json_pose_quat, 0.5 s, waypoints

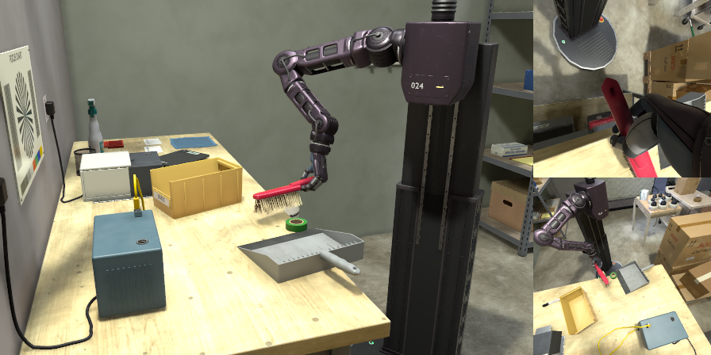R 266 -309 71, 30 -63 -72, 14 77 -62, 0, tips 13 26 103, 18 40 104, 4 38 103, -11 45 101, -23 48 90. Camera 1487 415 556, -78 -55 -30, -58 82 0
{"arm": {"position": [0.266, -0.309, 0.071], "rotation": [0.165, 0.013, 0.927, -0.337], "gripper": 0.000, "thumb": [0.013, 0.026, 0.103], "index": [0.018, 0.040, 0.104], "middle": [0.004, 0.038, 0.103], "ring": [-0.011, 0.045, 0.101], "little": [-0.023, 0.048, 0.090]}}

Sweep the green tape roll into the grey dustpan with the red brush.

{"arm": {"position": [0.288, -0.262, 0.065], "rotation": [0.115, 0.197, 0.917, -0.328], "thumb": [0.017, 0.053, 0.093], "index": [0.016, 0.026, 0.098], "middle": [0.005, 0.028, 0.095], "ring": [-0.010, 0.042, 0.100], "little": [-0.022, 0.045, 0.090]}}
